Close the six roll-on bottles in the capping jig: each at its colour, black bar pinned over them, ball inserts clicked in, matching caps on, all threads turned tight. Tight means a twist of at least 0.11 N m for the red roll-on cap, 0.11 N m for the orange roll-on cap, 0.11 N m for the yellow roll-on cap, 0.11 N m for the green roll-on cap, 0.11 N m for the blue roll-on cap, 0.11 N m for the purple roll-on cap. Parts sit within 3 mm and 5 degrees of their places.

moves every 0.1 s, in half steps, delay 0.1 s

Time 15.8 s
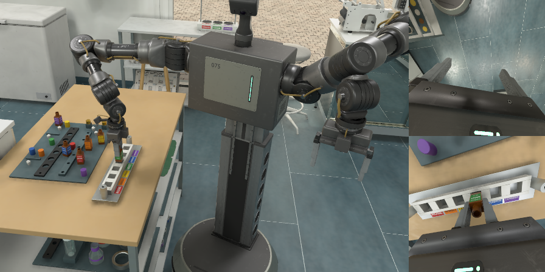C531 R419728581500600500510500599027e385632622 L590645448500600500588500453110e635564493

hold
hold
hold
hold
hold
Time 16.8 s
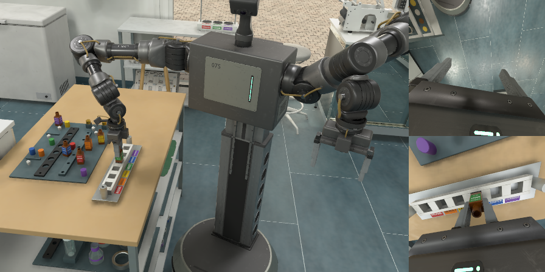C531 R420729581500600501510499599027e385632622 L591645448500600500589500453110e635564493

R500522500
R500522500
R500518500
R502516501
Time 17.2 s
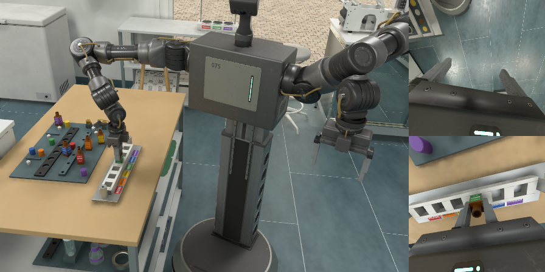C531 R419733581500600501510499599027e385634621 L591645448500600500589500453110e635564493

R500510500
hold
R500500500
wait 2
R500500500500500500510
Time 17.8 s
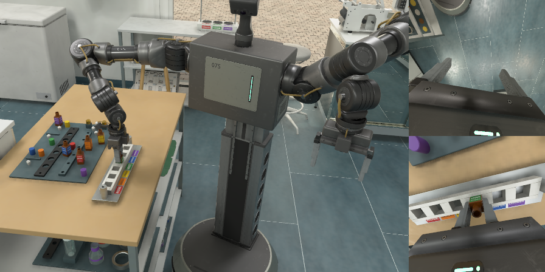C531 R419735581500600500510500599027e385635621 L591645448500600500589500453110e635564493

hold
hold
hold
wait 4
R500496500e500492500 L500496500e501494498
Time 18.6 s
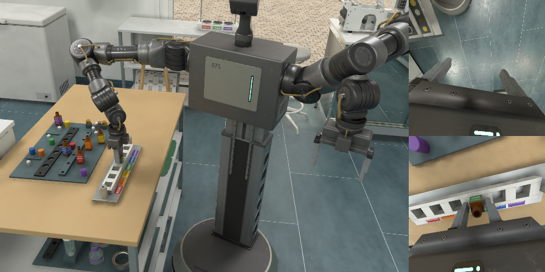C531 R419735581500600500510500599037e385635621 L591645448500600500589500453110e635564493

R500482500e500480500 L500482500e501480498
R500464500e500464500 L500464500e500464500
R502452501e501454503 L502452501e499454502
R502446501e500450504 L502446501e498450503
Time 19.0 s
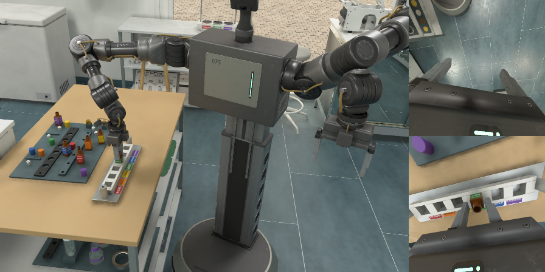C531 R419730580500600500510500599037e385631621 L591640448500600500588500453110e635560493

R500448500e501452503 L500448500e499452502
R500458500e500454500 L500458500e501456498
R500476500e499468497 L500476500e503470495
Re499488497
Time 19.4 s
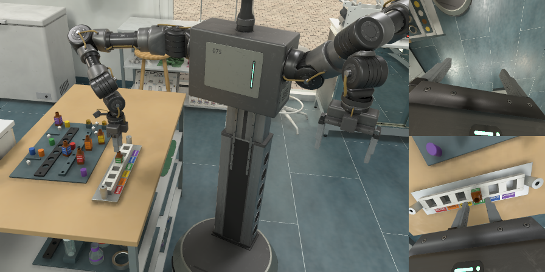C531 R420720581500600500510500599037e385622621 L591630448500600500588500453110e634550493

hold
hold
hold
hold
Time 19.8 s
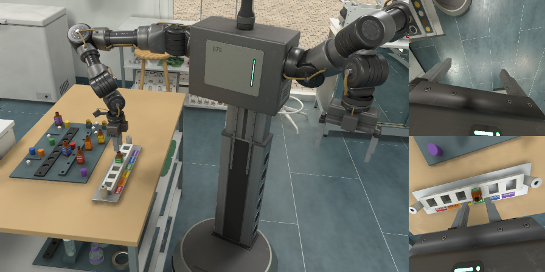C531 R420720580500600500510500599037e385620621 L591630448500600500589500453110e635549493

R488488512
R472480523500498500500
R446486542500494500500
R425498557500492500504
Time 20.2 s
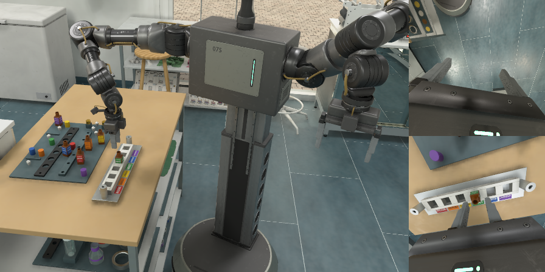C531 R416718583500600501509499600037e386619625 L591630448500600500589500453110e635549493

R410508569498490499500
R406512574500488500500
R403514574499488502500
R404514572499488502500
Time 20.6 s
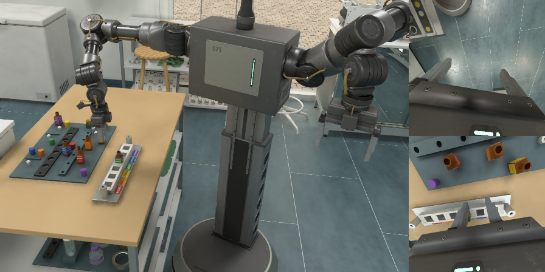C531 R398719597501600500502500600037e391617646 L591630448500600500589500453110e635549493

R415516565499490502500
R429518555500492500500
R449518537500494500500
R469518523
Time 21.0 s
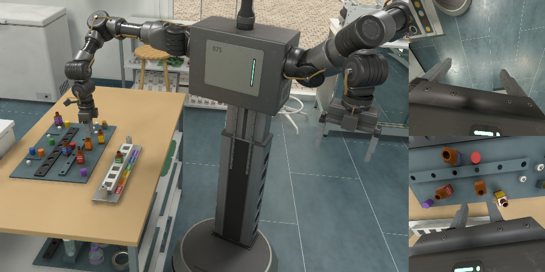C531 R381723610501600500495500600041e396616656 L591630448500600500589500453110e635549493

R487512511501498503500
hold
R500500500
hold
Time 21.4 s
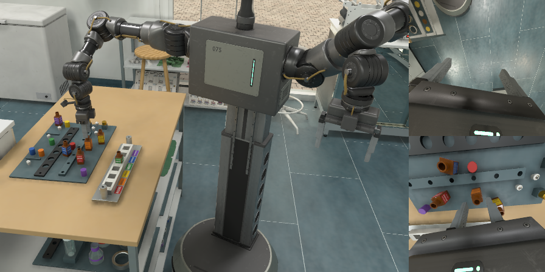C531 R379725612500600500494500600041e396616656 L591630448500600500589500453110e635549493

hold
hold
hold
hold
R503514499
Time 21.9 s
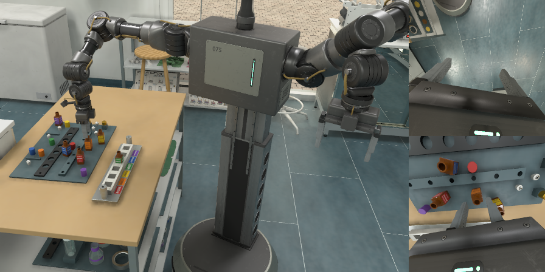C531 R378725612500600500494500600041e396616656 L591630448500600500589500453110e635549493

R502528501
R500538500
R498538499
R500538500
